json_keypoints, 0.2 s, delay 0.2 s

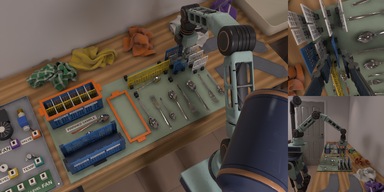R 593 -172 978, 0 0 -100, -100 1 0, 28. Base. Camera -107 456 2134, 44 -27 -86, -49 -87 2
{"arm": {"points": [593.0, -172.1, 1097.9, 617.1, -172.4, 977.9, 569.1, -171.8, 977.8]}, "base": [0.0, 0.0, 0.000]}

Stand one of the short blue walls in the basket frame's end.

{"arm": {"points": [593.5, -172.3, 1067.9, 617.5, -172.5, 947.9, 569.5, -172.0, 947.9]}, "base": [0.0, -0.1, 0.000]}
